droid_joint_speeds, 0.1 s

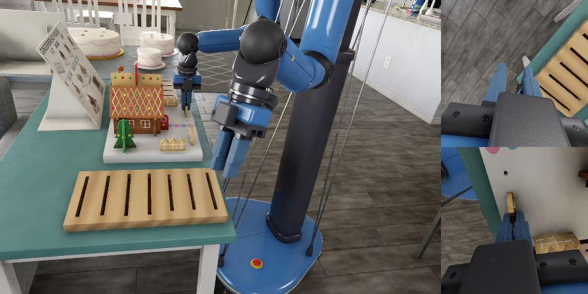R joints -9 -20 107 0 -87 -71, 305 -180 56, 0 0 -100, 98 -18 0, 7. L joints 35 -1 117 0 -96 -18, 413 448 217, 28 19 -94, 31 -94 -10, 26. Torso joints 782. Base. Camera 625 903 549, -35 -79 -50, -93 35 9

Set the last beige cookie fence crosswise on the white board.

[0.00, 0.00, 0.00, 0.00, 0.00, 0.00, 0.72, 0.00, 0.00, 0.00, 0.00, 0.00, 0.00, 0.72, 0.000, 0.000, 0.000, 0.00]
